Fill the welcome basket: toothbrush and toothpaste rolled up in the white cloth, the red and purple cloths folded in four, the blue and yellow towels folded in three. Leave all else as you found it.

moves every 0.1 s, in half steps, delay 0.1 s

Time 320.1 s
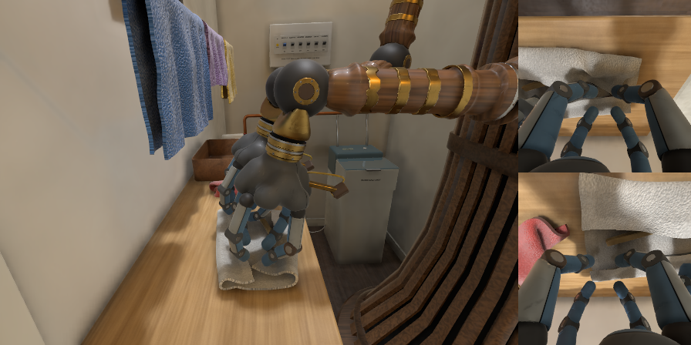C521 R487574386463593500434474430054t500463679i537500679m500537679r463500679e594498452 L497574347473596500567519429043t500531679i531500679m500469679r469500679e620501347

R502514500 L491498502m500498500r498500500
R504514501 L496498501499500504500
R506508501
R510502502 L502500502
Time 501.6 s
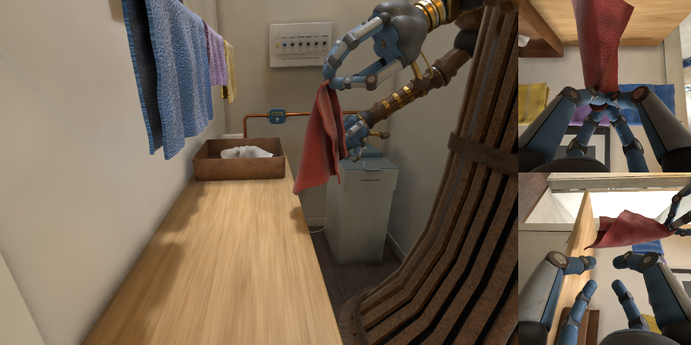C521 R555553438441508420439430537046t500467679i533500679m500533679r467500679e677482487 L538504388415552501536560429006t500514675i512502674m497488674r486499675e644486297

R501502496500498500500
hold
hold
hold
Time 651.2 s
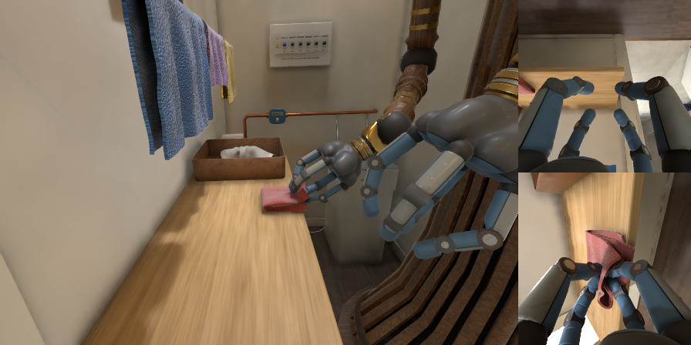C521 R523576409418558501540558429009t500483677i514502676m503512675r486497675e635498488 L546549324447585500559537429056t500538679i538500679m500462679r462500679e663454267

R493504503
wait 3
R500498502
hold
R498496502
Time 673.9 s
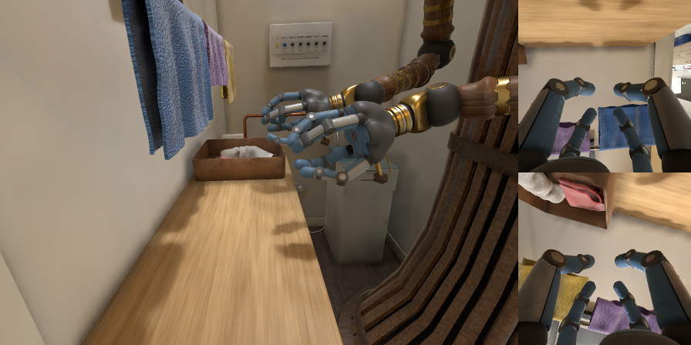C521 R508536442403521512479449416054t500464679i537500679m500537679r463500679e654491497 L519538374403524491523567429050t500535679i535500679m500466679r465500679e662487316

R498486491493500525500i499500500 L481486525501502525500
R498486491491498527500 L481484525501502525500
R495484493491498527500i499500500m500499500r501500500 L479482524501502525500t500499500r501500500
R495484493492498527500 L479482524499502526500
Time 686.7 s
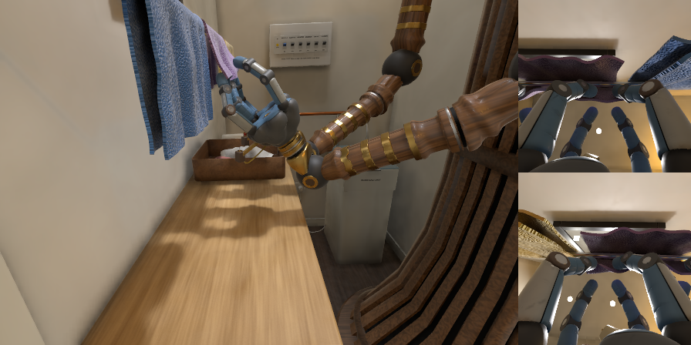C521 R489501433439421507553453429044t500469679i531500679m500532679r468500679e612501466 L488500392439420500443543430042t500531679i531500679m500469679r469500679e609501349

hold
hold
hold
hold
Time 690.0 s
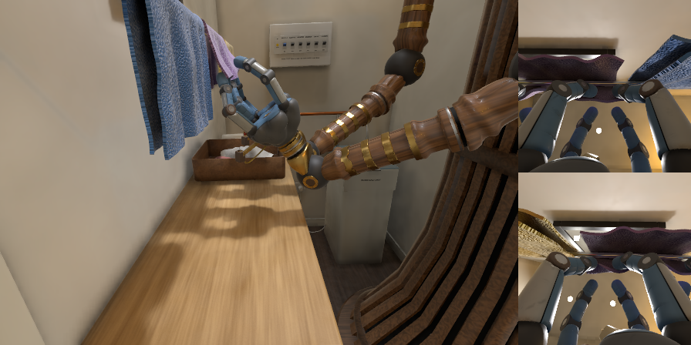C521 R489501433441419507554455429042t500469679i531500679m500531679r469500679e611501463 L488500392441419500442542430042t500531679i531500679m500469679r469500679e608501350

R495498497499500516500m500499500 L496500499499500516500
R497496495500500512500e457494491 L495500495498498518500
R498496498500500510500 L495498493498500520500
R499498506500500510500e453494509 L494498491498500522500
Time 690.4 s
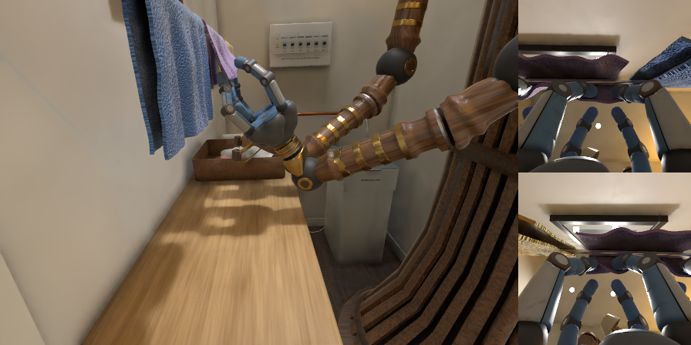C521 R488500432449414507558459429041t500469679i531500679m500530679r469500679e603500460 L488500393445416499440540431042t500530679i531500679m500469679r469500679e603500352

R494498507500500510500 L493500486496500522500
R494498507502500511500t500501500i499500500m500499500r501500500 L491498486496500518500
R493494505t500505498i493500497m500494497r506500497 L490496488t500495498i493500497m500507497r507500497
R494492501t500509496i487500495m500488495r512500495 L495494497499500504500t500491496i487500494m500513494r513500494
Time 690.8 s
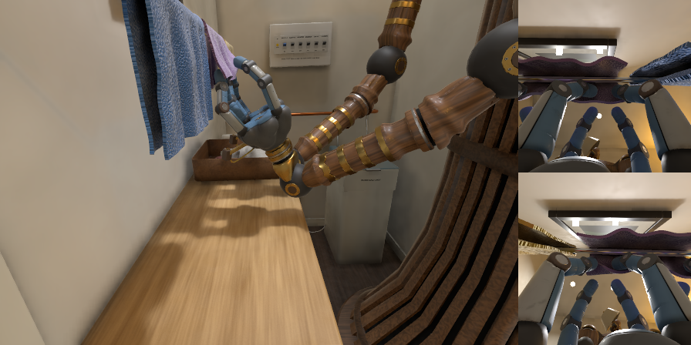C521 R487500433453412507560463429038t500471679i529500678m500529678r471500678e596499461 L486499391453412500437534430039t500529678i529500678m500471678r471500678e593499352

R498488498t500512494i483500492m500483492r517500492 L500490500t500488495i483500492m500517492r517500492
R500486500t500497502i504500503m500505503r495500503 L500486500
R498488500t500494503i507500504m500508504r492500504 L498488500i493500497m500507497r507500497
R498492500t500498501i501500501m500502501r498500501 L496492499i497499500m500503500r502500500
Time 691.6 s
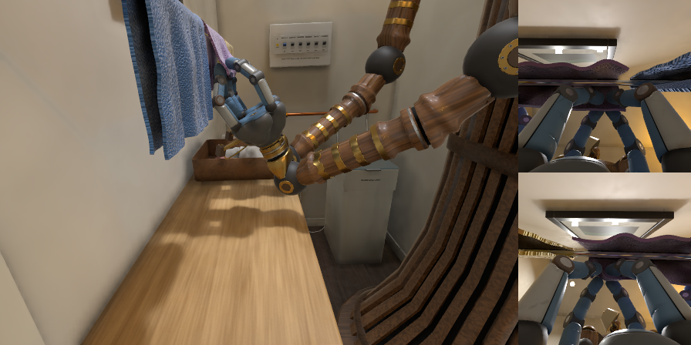C521 R485498433453412507560463429016t500481675i515500673m499516673r484500673e596499461 L485497392453412500437533430015t500518675i516501674m499484674r485500673e593498352

Rt500498502i503500502m501503502r497500502 Lt500503502i505499503m501496503r495500504
Rt500497502i505500503m501504503r495500503 Lm500496503r496500503
R504498499m501505503r495500503 L504498501t500502502i504500502m500497502r496500502
Rt500498501i504500502 Lt500506502i507500503m500493502r493500502
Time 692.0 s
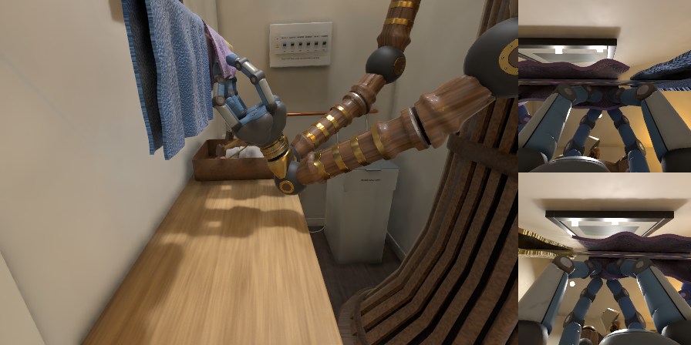C521 R486498433453412507560463429023t500478677i519500676m500520676r479500676e597499461 L485497392453412500437533430024t500522678i521500677m500479677r479500677e593499352

Ri503500502m500503502r497500502 L504498501m500494502
Rt500498501
Ri502500501m500502501r498500501 Lt500501500
hold
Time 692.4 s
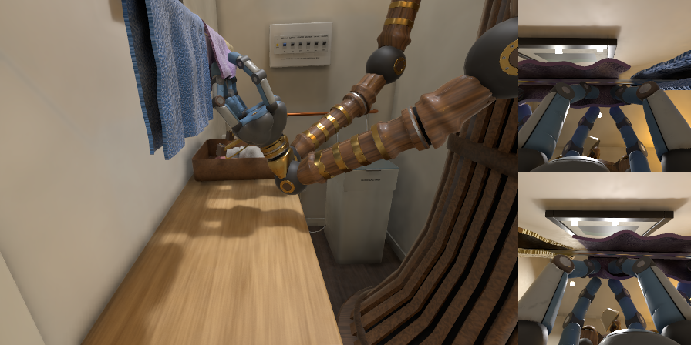C521 R486498433453412507560463429027t500476678i522500678m500522678r477500678e597499461 L485497392453412500437533430033t500527679i526500679m500474679r474500679e593499352

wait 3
Rm500501500 Li499500500m500501500
R502498500t500503499i496500498m500496498r503500498 Lt500499499i498500499m500502499r501500499
Rt500506497i492500496m500492496r508500496 Lt500494497i491500496m500509496r508500496
Rt500507497i490500495m500490495r510500495 Lt500490496i486500493m500515493r514500494
Rr507500497 Lt500490495i485500492m500515492r516500492
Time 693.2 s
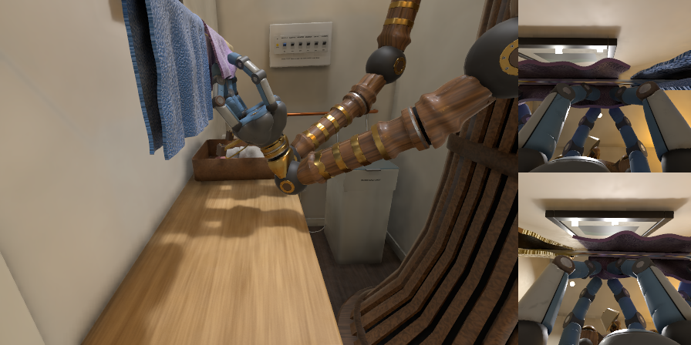C521 R486498433453412507560463429016t500481676i516500675m500517675r483500675e597499461 L485497392453412500437533430020t500521676i519500675m500482675r480500675e593499352

Rt500505498i492500496m500492496r508500496 Lt500493497r511500495
R502496500t500505497i492500496m500492496r508500496 L500498500i493499497m501507497
R500496500t500505497i491500496m500492496r509500496
Lt500497499
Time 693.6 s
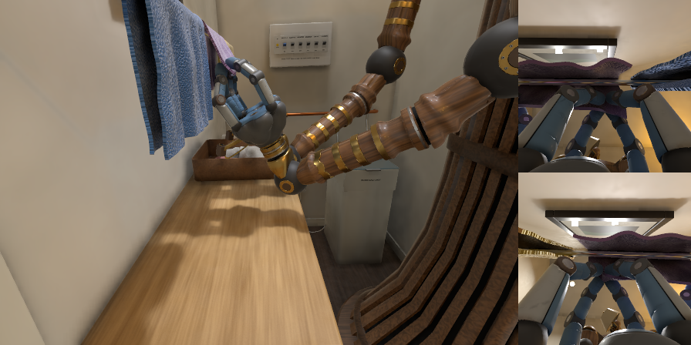C521 R485497433453412507560463429012t500483675i514499674m499515674r484501675e597499461 L485497392453412500437533430010t500517674i514502673m498487673r487499673e593498352

Rt500505498m501492496 Lt500496499i493499497r505501498
Rr509499495 L502498498m502507497
R502498500 Lt500496498m502507496r506501497
Ri491501496m501491496 L500498498t500495498i492498496m502508496r507501497
R500496500t500505498r510499495
Rt500506497
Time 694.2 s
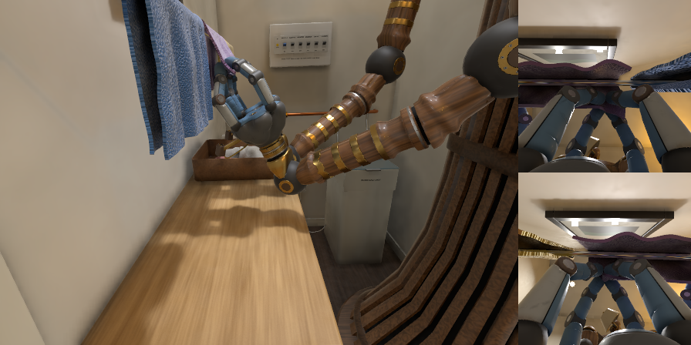C521 R485497433453412507560463429011t500483676i514499675m499514675r484501675e596499461 L485497392453412500437533430010t500516676i513501674m498487674r487499674e593498352

Rm501491495 Lt500494497i491499495m502509495r507501496
Ri490501495
Rm501490495r511499494 Lr508501496
hold
Rt500507497 Li491498496
hold
hold
Ri489501494m501490494 Lm502510495
Rt500507496r512499494 L502498500i491499495
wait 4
Le491500494
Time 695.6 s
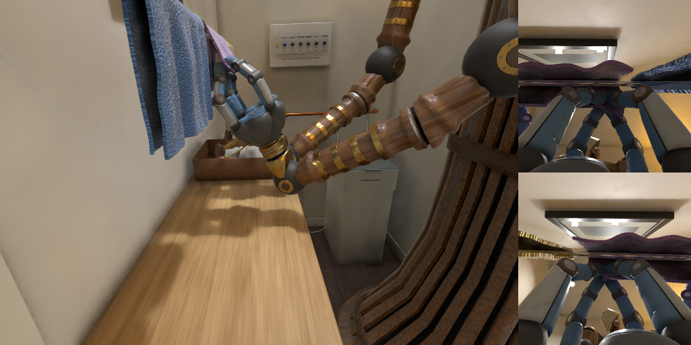C521 R485497433453412507560463429010t500484676i514499675m499514675r485501676e596499461 L484497392453412500437533430009t500516676i513502675m498487675r488499674e593498352

hold
Le488498489
hold
Le488498489
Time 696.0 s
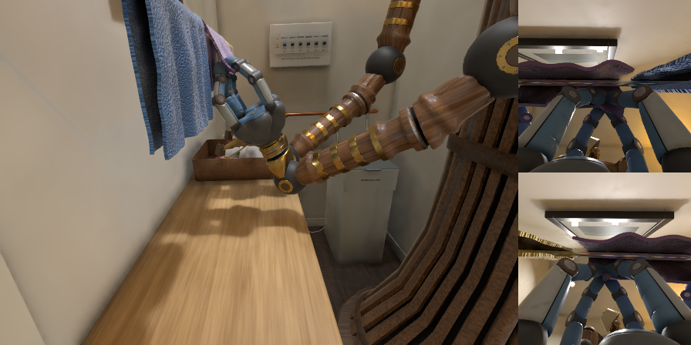C521 R485497433453412507560463429010t500484676i514499675m500514675r485501676e596499461 L484497392453412500437533430009t500516676i513502675m498487675r488499674e592498350

hold
Le486496487
hold
Le484496487
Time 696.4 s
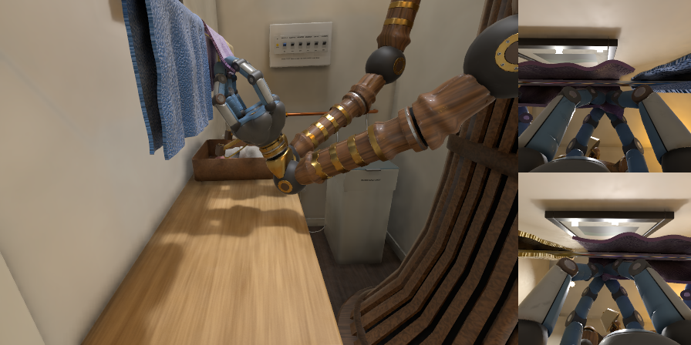C521 R485497433453412507560463429010t500484676i514499675m500514675r485501676e596499461 L484497392453412500437533430009t500516676i513502675m498487675r488499674e590498348

hold
Le481496484
Le477494481
Le479494483
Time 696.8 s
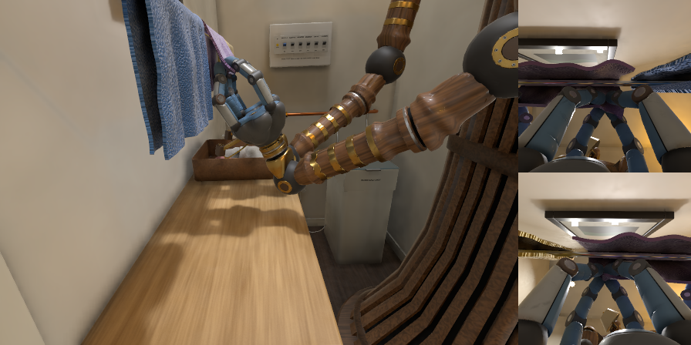C521 R485497433453412507560463429010t500484676i514498675m499514675r485501676e596499461 L484497392453412500437533430009t500516676i513502675m498487675r488499674e587497344

Le478494485
Le478494485
Le476492485
Le475492483
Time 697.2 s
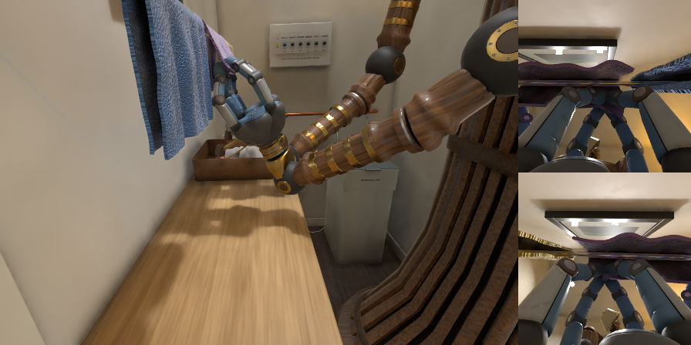C521 R485497433453412507560463429010t500484676i514498675m499514675r485501676e596499461 L484497392453412500437533430009t500516676i513502675m498487675r488499674e584496341

Le473490482
Le471490484
Le470488486
Le470488486
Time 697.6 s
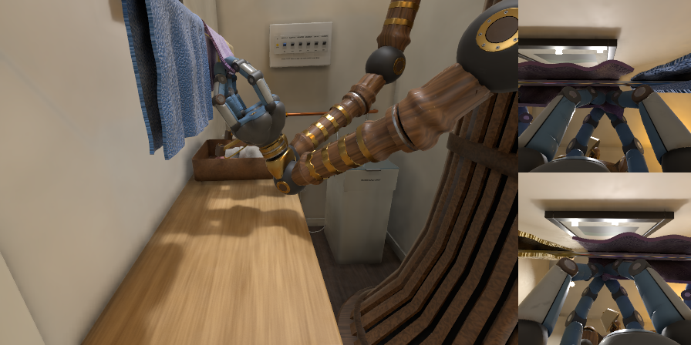C521 R485497433453412507560463429010t500484676i514498675m499514675r485501676e596499461 L484497392453412500437533430009t500516676i513502675m498487675r488499674e578494337

Le468488487
Le467486489
Le467486491
hold
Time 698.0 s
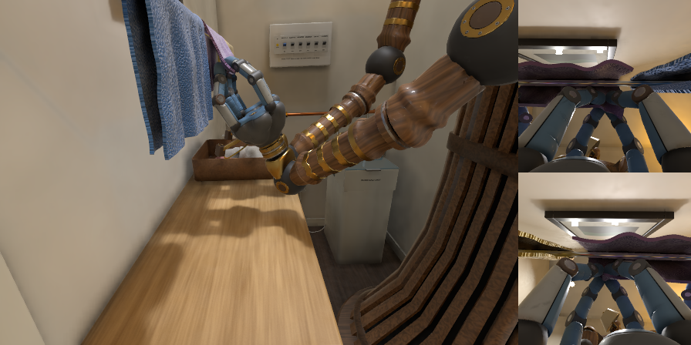C521 R485497433453412507560463429010t500484676i514498675m499514675r485501676e596499461 L484497392453412500437533430009t500516676i513502675m498487675r488499674e572492334

Re491498506
hold
Re488498510
hold
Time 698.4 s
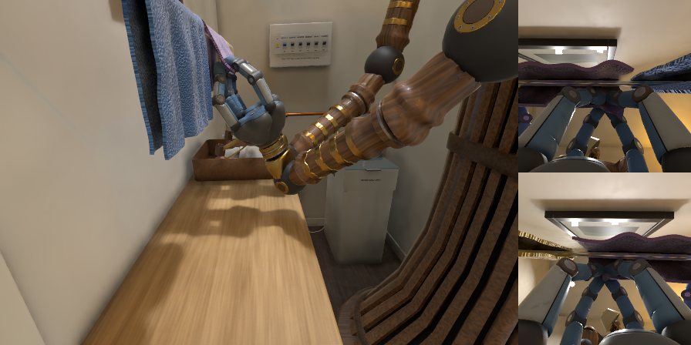C521 R485497433453412507560463429010t500484676i514498675m499514675r485501676e596499463 L485497392453412500437533430009t500516676i513502675m498487675r488499674e572491334

Re488498510
hold
Re487498512
hold
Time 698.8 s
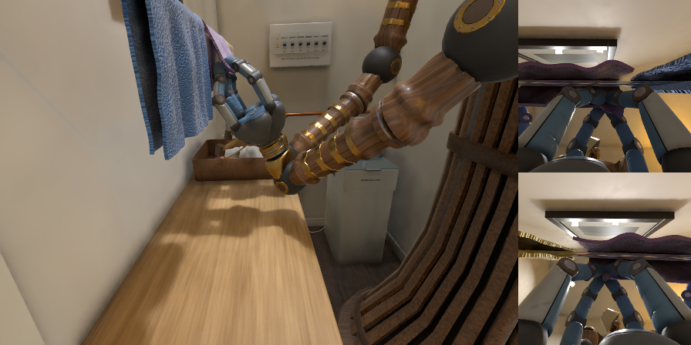C521 R485497432453412507560463429010t500484676i514498675m499514675r485501676e595499465 L484497392453412500437533430009t500516676i513502675m498487675r488499674e572491334

Re485498511
hold
Re483496515
hold
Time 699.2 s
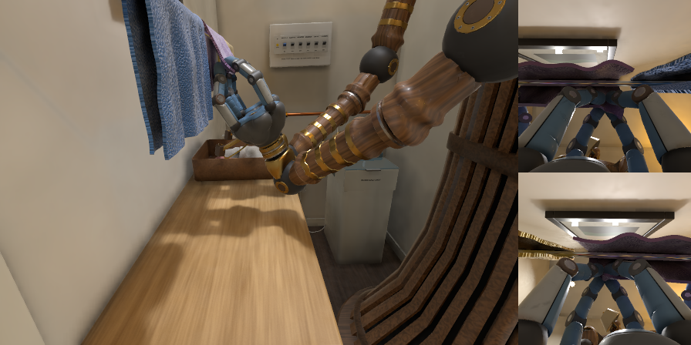C521 R485497432453412507560463429010t500484676i514498675m499514675r485501676e593498467 L484497392453412500437533430009t500516676i513502675m498487675r488499674e572491334

Re482496517
hold
Re480494518
Re475494522
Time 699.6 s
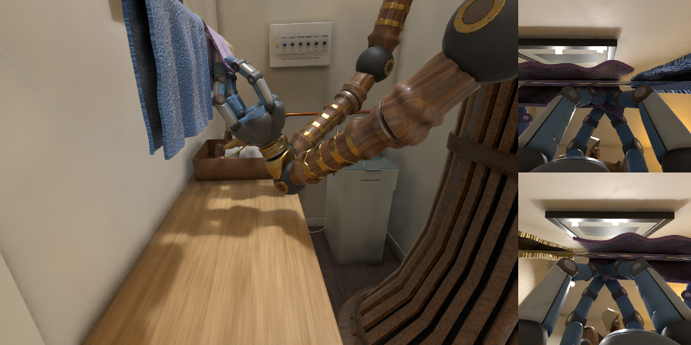C521 R485497433453412507560463429010t500484676i514498675m499514675r485501676e591498470 L484497392453412500437533430009t500516676i513502675m498487675r488499674e572491334

Re476494520
Re476492518
Re474492517
Re472492519
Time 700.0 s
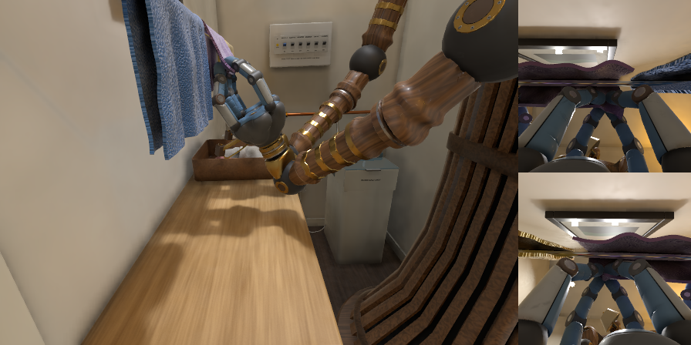C521 R485497433453412507560463429010t500484676i514498675m499514675r485501676e587496475 L484497392453412500437533430009t500516676i513502675m498487675r488499674e572491334

Re472490519
Re472490517
R508500502498500498500 L507502497501500496500
R512504500500500492500e522506511 L513504498500500492500
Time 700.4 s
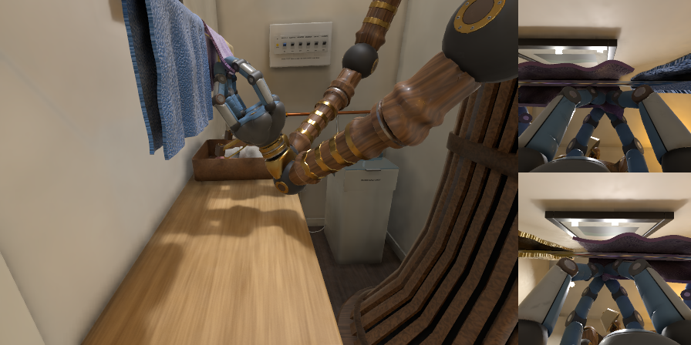C521 R485497433452412507559462429010t500484676i514498675m500514675r485501676e584495478 L484497392452412500437534430009t500516676i513502675m498487675r488499674e573492333

R518504500500500488500e535508517 L519506498500500488500
R520504500499500485500e536506524 L521508498499500484500
R518508500499500484500e531502531 L520508500500500482500e531506469
R518512500500500480500e522498541 L521512498500500480500e522502464
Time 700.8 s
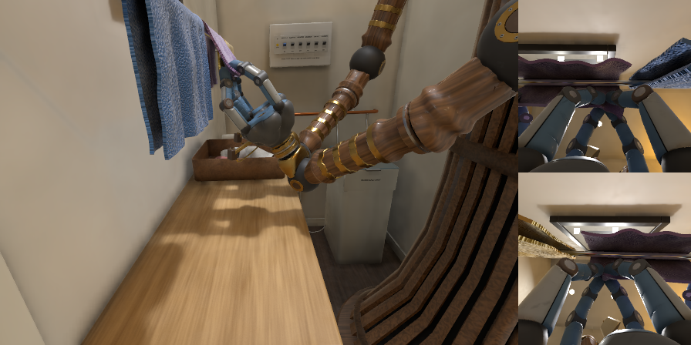C521 R488499433443418507555455429010t500484676i514498675m500514675r485501676e592497484 L488499392442419500442541430009t500516676i513502675m498487675r488499674e581494327

R520514500498502477500e517494548 L519516498500500478500t500493497
R521514498499502475500e519494547 L518516500501500476500
R521514498501500476500e522494541 L521516498499500475500r508501496
R519516498501500476500 L519516498499500475500i490498494
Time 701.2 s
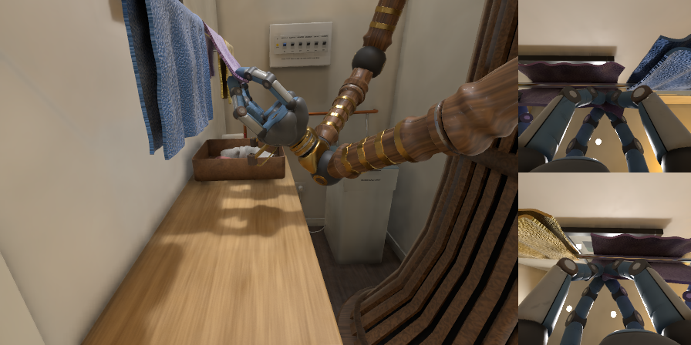C521 R492504432428431508544445429010t500484676i514498675m500514675r485501676e597496495 L491504391428431500451551430009t500516676i513502675m498488675r488499674e588494318

R513516496498500477500 L513516498500500478500t500493496m502510495r509501495
R509518498498500477500 L509518498500500478500
R507520497500502478500 L505520495500500478500
R505524495500502478500 L505524495500500478500
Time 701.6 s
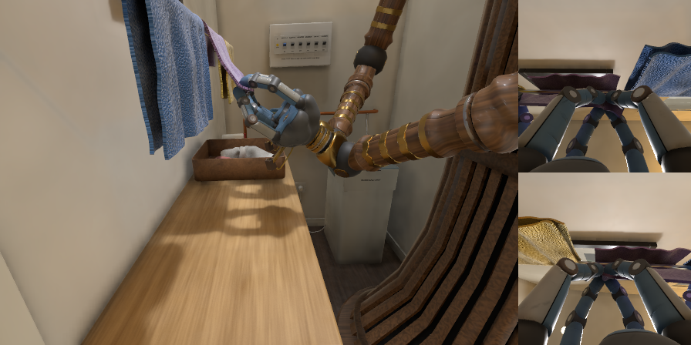C521 R493509432417445509533438429010t500484676i514498675m500514675r485501676e600494501 L493509391416445500461559430008t500516676i513502675m498488675r488499674e590492311

R506524493498502477500 L506524493500500478500i489498494
R506524491498500477500 L506524491501500476500e515496475
R506524491499500475500 L506524491499500475500
R506522491499502475500 L506522489498500477500
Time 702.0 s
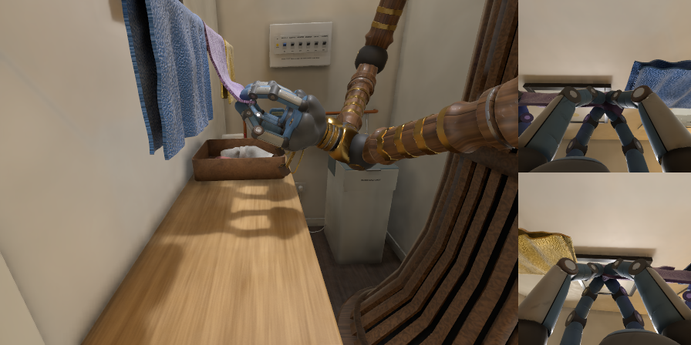C521 R494516430407464510519432429010t500484676i514498675m500514675r485501676e602494504 L493516389407463501474566429009t500516676i513502675m498488675r488499674e593491305

R504520491500502478500e500496510 L504520489500500478500t500492496
R504516491500500478500e489492514 L504516489501500476500
R504512491501500476500e491492516 L505512487500500478500
R504508489501500476500e485492515 L505508487500500478500m502511494e488482467
